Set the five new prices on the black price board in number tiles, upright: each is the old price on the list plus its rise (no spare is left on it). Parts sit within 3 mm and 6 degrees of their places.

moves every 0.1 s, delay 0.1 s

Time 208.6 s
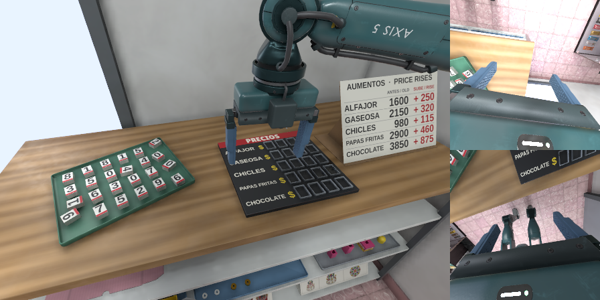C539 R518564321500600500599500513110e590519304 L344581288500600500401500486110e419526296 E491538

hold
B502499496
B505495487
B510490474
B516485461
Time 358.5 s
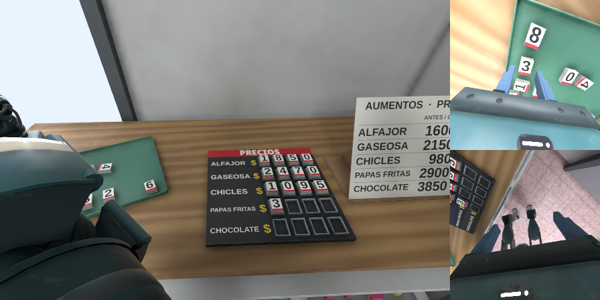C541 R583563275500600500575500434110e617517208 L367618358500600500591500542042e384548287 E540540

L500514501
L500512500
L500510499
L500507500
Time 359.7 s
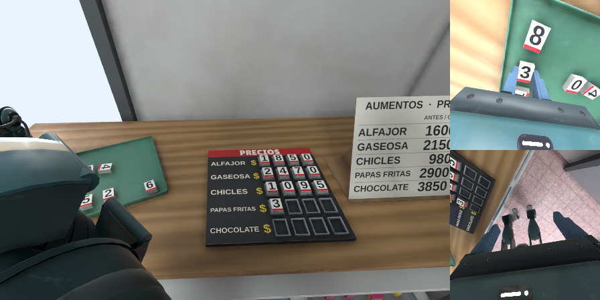C541 R583563275500600500575500434110e617517208 L367625358500600500590500543027e384549288 E540540

hold
L500495500
L500490500e499501498
L500486500
L501484500
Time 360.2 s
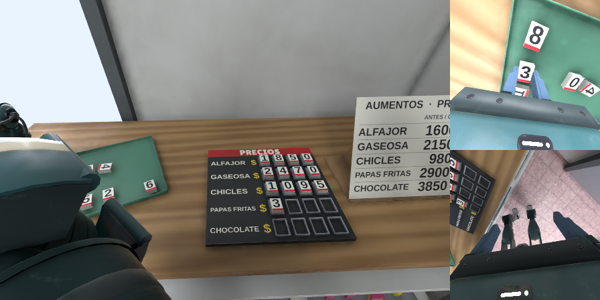C541 R583562275500600500575500434110e617517208 L367622358500600500590500543027e384549288 E540540

L507487499
L517491498500501500500
L533493496500503500500
L548494494500503499500e498498489
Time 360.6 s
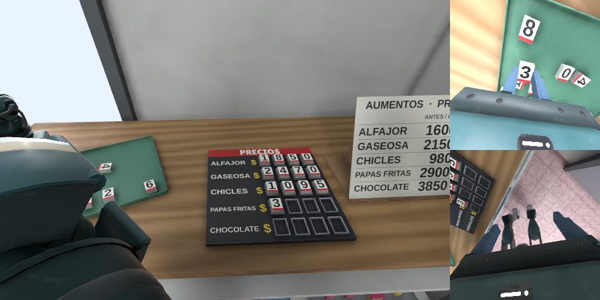C541 R583562275500600500575500434110e617517208 L373617357500600500591500542027e383547285 E540540

L557493493500504499500e499501492
L560494493500504499500e499498495
L562495492500504499500e500497502
L562495492499504499500e501500507
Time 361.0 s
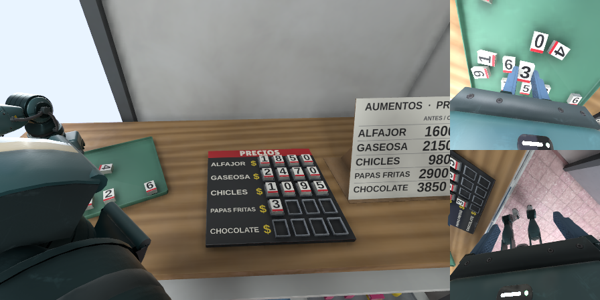C541 R583563275500600500575500434110e617517208 L397615354500600501593500536027e382546282 E540540

L562495493500504499500e503498515
L562497493500504500500e504500519
L562498492500504500500
L562499492499504499500
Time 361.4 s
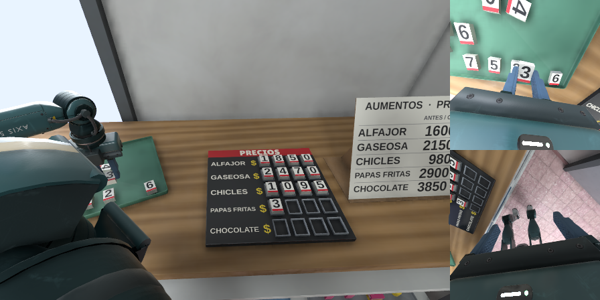C541 R583563275500600500575500434110e617518208 L425613350500600501595500530027e384547287 E540540

L561500492499505499500
L562500492500505499500e517500540
L562500492500504499500
L561499492500504499500
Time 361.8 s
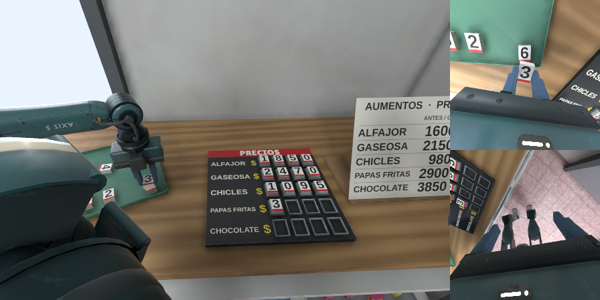C541 R583563275500600500575500434110e617517208 L452613346500600501597500524027e389545303 E540540

L561499492499504499500
L561499492499504499500
L562499492500504500500
L561500492500504500500
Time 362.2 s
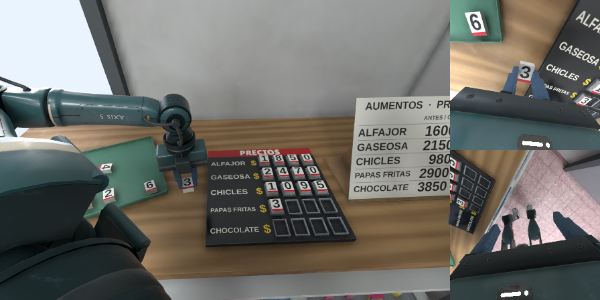C541 R583563275500600500575500434110e617518208 L478612343500600500598500518027e404542323 E540540

L561500492500504499500e556494536
L561501492500504499500e559494531
L561502492500504499500e560495525
L561503492500504499500
